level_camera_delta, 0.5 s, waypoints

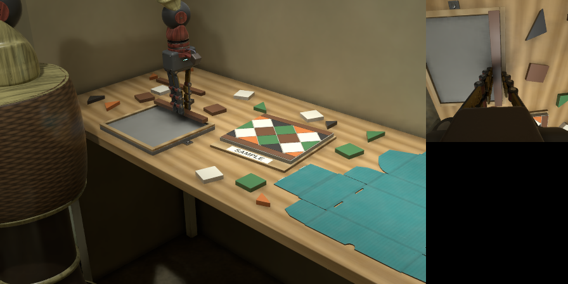R -122 654 1627, 0 100 1, 74 0 67, 22. Base. Camera 709, -2 43 90, 100 5 0

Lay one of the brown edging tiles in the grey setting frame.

R501504501500501500492 B500500500
